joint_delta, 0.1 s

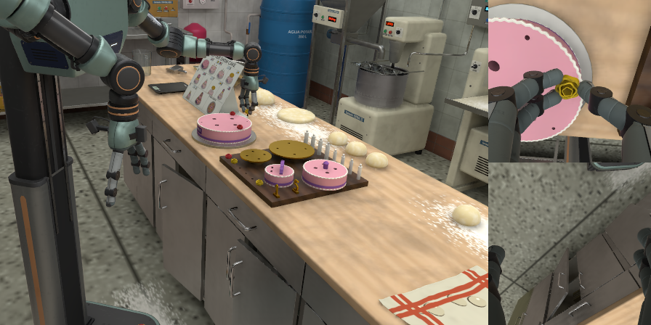R joints -28 119 130 -88 51 137, 359 -359 267, 0 0 -100, 0 100 0, 126, tips 0 -75 146, 12 74 147, -12 74 147. L joints 8 56 73 53 -89 118, 425 608 144, -2 3 -100, 67 -74 -3, 13, tips 0 16 145, 12 -14 147, -12 -15 146. Torso joints 928. Base. Camera 766 -1165 727, -17 89 -41, 97 22 6

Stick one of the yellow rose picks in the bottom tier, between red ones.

R499502500501499500500 L538504393495526406487t500480491i500516493m500516494 B500500500
